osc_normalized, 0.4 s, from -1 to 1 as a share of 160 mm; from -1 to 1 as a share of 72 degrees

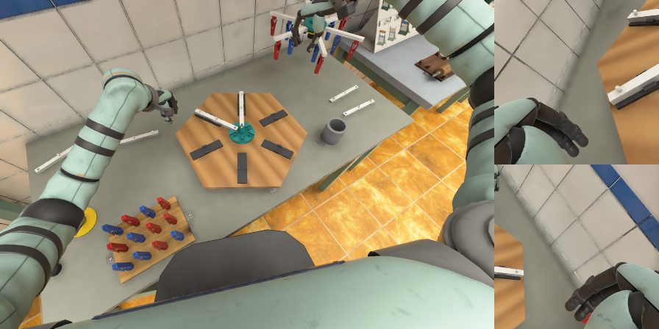R 585 -259 290, 0 1 -100, 82 58 0, 25, tips 12 21 104, 18 59 106, 3 59 105. L 570 128 115, 0 0 -100, -96 29 0, 26, tips 12 -20 105, 18 -58 106, 3 -58 106. Base. Camera 108 -14 587, 46 -10 -88, -19 -98 2

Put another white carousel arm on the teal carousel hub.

[0.000, 0.002, 0.000, 0.000, 0.000, 0.000, 0.38, 0.000, 0.000, 0.000, 0.000, 0.000, 0.000, 0.000, 0.000, 0.000, 0.064, 0.534, -0.149, 0.000, -0.001, 0.194, 0.36, 0.000, 0.000, 0.000, 0.000, 0.000, 0.000, 0.000, 0.000, 0.000, 0.000, 0.000, 0.000]
